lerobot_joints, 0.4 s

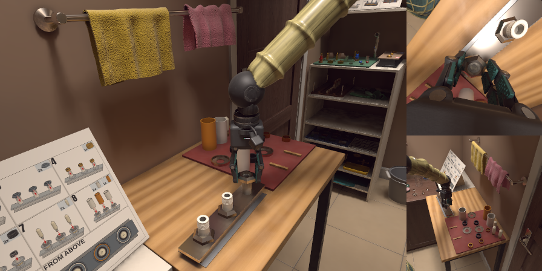R joints 145 5 28 106 -27 -48 105, 692 -18 920, 0 0 -100, 91 43 -1, 47. Torso joints 499. Camera 444 556 1315, 50 -76 -41, -85 -53 -6
{"j1.pos": 144.7, "j2.pos": 4.8, "j3.pos": 28.2, "j4.pos": 105.7, "j5.pos": -27.0, "j6.pos": -47.6, "j7.pos": 105.3, "grip.pos": 42, "t1.pos": 499.5}

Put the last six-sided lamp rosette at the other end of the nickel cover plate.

{"j1.pos": 144.1, "j2.pos": 4.4, "j3.pos": 27.8, "j4.pos": 105.9, "j5.pos": -27.1, "j6.pos": -46.5, "j7.pos": 105.3, "grip.pos": 30, "t1.pos": 499.5}
